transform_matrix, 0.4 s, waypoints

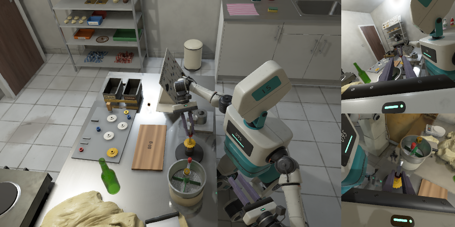R 348 -156 198, 13 68 -72, 98 -19 0, 24. L 361 230 328, -5 -100 -7, -98 6 -18, 32. Base. Camera 781 549 1210, -29 -63 -72, -90 44 -3
right matrix: 0.139 0.982 0.130 0.348 0.703 -0.190 0.685 -0.156 0.697 -0.004 -0.717 0.198; gripper: 0.024
left matrix: -0.180 -0.982 -0.053 0.361 -0.059 0.064 -0.996 0.230 0.982 -0.176 -0.069 0.328; gripper: 0.032
base: 0.000 0.000 0.000

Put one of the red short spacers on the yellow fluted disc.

right matrix: 0.139 0.981 0.136 0.348 0.705 -0.195 0.681 -0.157 0.695 0.001 -0.719 0.136; gripper: 0.037
left matrix: -0.180 -0.982 -0.050 0.361 -0.060 0.062 -0.996 0.230 0.982 -0.176 -0.070 0.328
